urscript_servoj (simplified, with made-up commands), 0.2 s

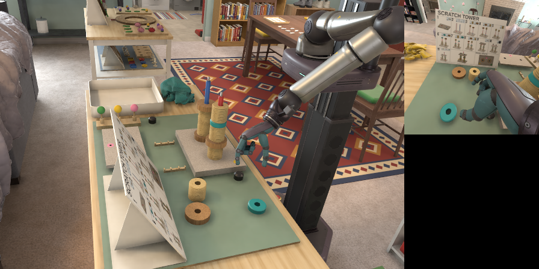R joints -85 75 -39 121 5 -33 103, 413 279 152, 15 44 -88, 95 -31 0, 47, tips 15 4 125, 15 90 125, 7 43 74, -10 40 66, -21 39 59. Torso joints 854. Base. Camera 881 1063 773, -30 -81 -51, -95 31 8
servoj([-1.4815, 1.3136, -0.6864, 2.1052, 0.0947, -0.5836, 1.7933])
rq_move(130)
set_thumb([0.015, 0.004, 0.125])
set_index([0.015, 0.090, 0.125])
set_middle([0.007, 0.043, 0.074])
set_ring([-0.010, 0.040, 0.066])
set_little([-0.021, 0.039, 0.059])
set_torso([0.854])
set_base([0.000, 0.000, 0.0000])

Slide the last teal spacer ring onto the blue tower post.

servoj([-1.5246, 1.4410, -0.6556, 1.9578, 0.1422, -0.5677, 1.7878])
rq_move(129)
set_thumb([0.015, 0.005, 0.125])
set_index([0.016, 0.090, 0.125])
set_little([-0.021, 0.039, 0.058])
